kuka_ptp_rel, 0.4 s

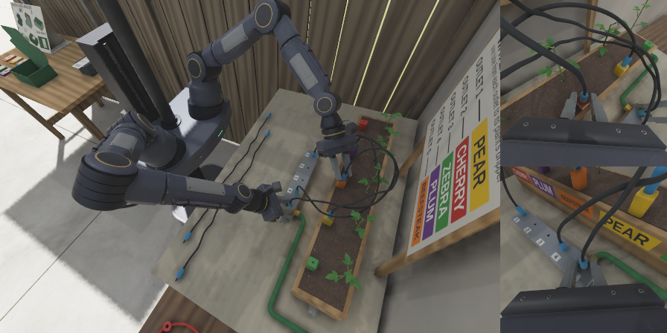R joints 27 52 27 104 26 0 -92, 567 -117 54, 50 50 -71, 71 -70 0, 25. L joints -3 56 9 73 6 20 -49, 694 15 144, 50 -50 -70, -70 -71 0, 25. Torso joints 527. Base. Camera 679 -437 769, -35 46 -81, 87 48 -10

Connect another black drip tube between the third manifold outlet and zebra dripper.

R: PTP_REL {A1 -0.83, A2 -0.81, A3 -0.99, A4 0.17, A5 0.35, A6 0.49, A7 0.40}
L: PTP_REL {A1 0.72, A2 -0.80, A3 1.29, A4 1.18, A5 -3.71, A6 -0.48, A7 2.75}
